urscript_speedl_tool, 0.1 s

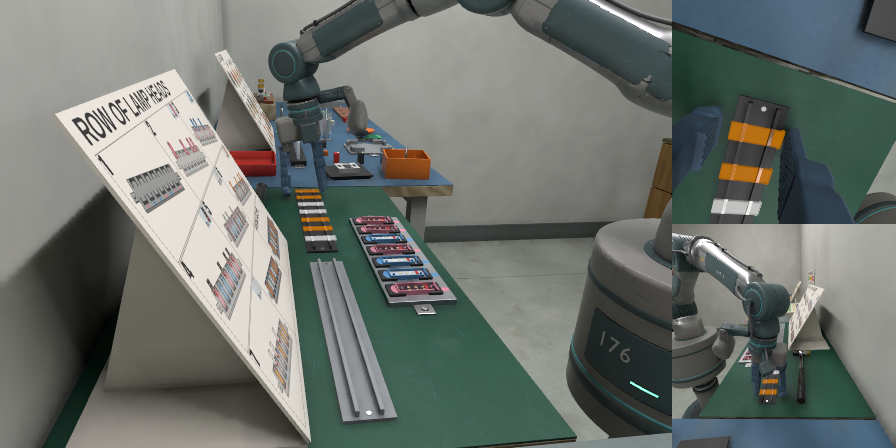R -29 286 983, 20 98 2, 97 -20 14, 57. Base. Camera 310, 1 35 94, 100 -2 0

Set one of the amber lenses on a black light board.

speedl(in_tool([0.008, 0.002, 0.003, 0.00, 0.00, 0.00]), a=5)
rq_move(94)
set_base([0.000, 0.000, 0.00])
